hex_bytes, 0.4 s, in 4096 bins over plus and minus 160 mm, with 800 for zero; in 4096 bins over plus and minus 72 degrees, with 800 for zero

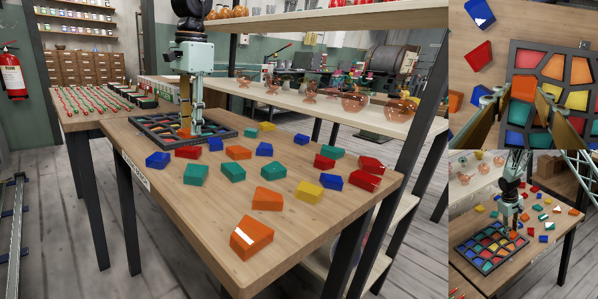R -93 220 718, 0 100 0, -60 0 80, 51. Camera 1073, 2 38 92, 100 -6 0

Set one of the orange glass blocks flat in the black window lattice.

7F780084F800800800A6E
